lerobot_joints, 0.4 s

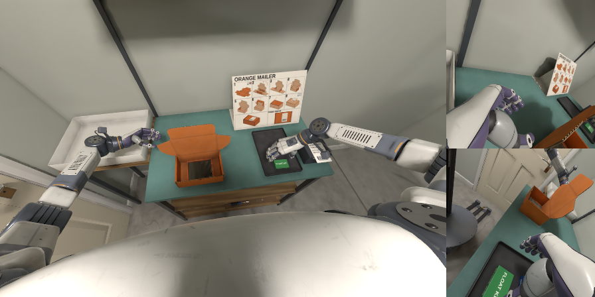R joints 44 71 -75 92 116 -52 -87, 423 -338 934, 1 0 -100, 5 100 0, 90, tips 15 -6 125, 21 99 126, 4 99 125, -12 100 122, -27 96 106. L joints 32 41 -36 57 126 -62 -16, 579 244 990, -26 -89 -38, -96 25 9, 50, tips 15 -14 124, 21 -79 126, 4 -80 125, -12 -80 122, -28 -82 109. Torso joints 871. Base. Head -9 57. Camera 119 -11 1569, 53 -8 -84, -15 -99 0
{"right_j1.pos": 44.4, "right_j2.pos": 70.6, "right_j3.pos": -75.0, "right_j4.pos": 92.5, "right_j5.pos": 115.5, "right_j6.pos": -52.0, "right_j7.pos": -86.9, "right_grip.pos": 94, "right_thumb_x.pos": 15.0, "right_thumb_y.pos": -5.6, "right_thumb_z.pos": 124.6, "right_index_x.pos": 21.3, "right_index_y.pos": 99.4, "right_index_z.pos": 125.6, "right_middle_x.pos": 3.8, "right_middle_y.pos": 99.4, "right_middle_z.pos": 125.2, "right_ring_x.pos": -12.3, "right_ring_y.pos": 100.1, "right_ring_z.pos": 121.5, "right_little_x.pos": -27.4, "right_little_y.pos": 96.1, "right_little_z.pos": 106.4, "left_j1.pos": 31.7, "left_j2.pos": 40.8, "left_j3.pos": -35.7, "left_j4.pos": 57.3, "left_j5.pos": 125.9, "left_j6.pos": -62.2, "left_j7.pos": -16.2, "left_grip.pos": 52, "left_thumb_x.pos": 15.0, "left_thumb_y.pos": -14.3, "left_thumb_z.pos": 124.4, "left_index_x.pos": 20.9, "left_index_y.pos": -79.1, "left_index_z.pos": 125.6, "left_middle_x.pos": 3.9, "left_middle_y.pos": -79.8, "left_middle_z.pos": 125.5, "left_ring_x.pos": -12.1, "left_ring_y.pos": -80.1, "left_ring_z.pos": 121.8, "left_little_x.pos": -27.6, "left_little_y.pos": -81.6, "left_little_z.pos": 109.1, "t1.pos": 871.1, "forward.pos": 0.0, "left.pos": 0.0, "turn_left.pos": 0.0, "pan.pos": -8.6, "tilt.pos": 57.3}

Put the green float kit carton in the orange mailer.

{"right_j1.pos": 43.2, "right_j2.pos": 71.6, "right_j3.pos": -73.8, "right_j4.pos": 88.8, "right_j5.pos": 118.6, "right_j6.pos": -54.6, "right_j7.pos": -91.7, "right_grip.pos": 94, "right_thumb_x.pos": 14.8, "right_thumb_y.pos": -6.1, "right_thumb_z.pos": 124.6, "right_index_x.pos": 21.3, "right_index_y.pos": 98.5, "right_index_z.pos": 125.5, "right_middle_x.pos": 3.8, "right_middle_y.pos": 99.2, "right_middle_z.pos": 125.1, "right_ring_x.pos": -12.3, "right_ring_y.pos": 100.1, "right_ring_z.pos": 121.5, "right_little_x.pos": -28.2, "right_little_y.pos": 99.3, "right_little_z.pos": 104.4, "left_j1.pos": 31.7, "left_j2.pos": 40.8, "left_j3.pos": -35.7, "left_j4.pos": 57.3, "left_j5.pos": 125.9, "left_j6.pos": -62.2, "left_j7.pos": -16.2, "left_grip.pos": 52, "left_thumb_x.pos": 15.1, "left_thumb_y.pos": -13.9, "left_thumb_z.pos": 124.5, "left_index_x.pos": 20.9, "left_index_y.pos": -78.9, "left_index_z.pos": 125.7, "left_middle_x.pos": 3.8, "left_middle_y.pos": -79.1, "left_middle_z.pos": 125.5, "left_ring_x.pos": -12.1, "left_ring_y.pos": -79.9, "left_ring_z.pos": 121.7, "left_little_x.pos": -27.5, "left_little_y.pos": -81.7, "left_little_z.pos": 109.0, "t1.pos": 871.1, "forward.pos": 0.0, "left.pos": -0.1, "turn_left.pos": 0.0, "pan.pos": -8.6, "tilt.pos": 57.3}
